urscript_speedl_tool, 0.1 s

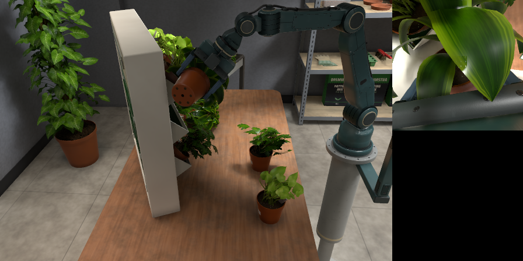R -27 380 863, -67 74 0, 71 64 -28, 95. Camera 878, -3 53 85, 100 5 0

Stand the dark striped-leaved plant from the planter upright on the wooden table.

speedl(in_tool([0.010, 0.005, -0.007, 0.00, 0.00, 0.00]), a=5)
rq_move(53)
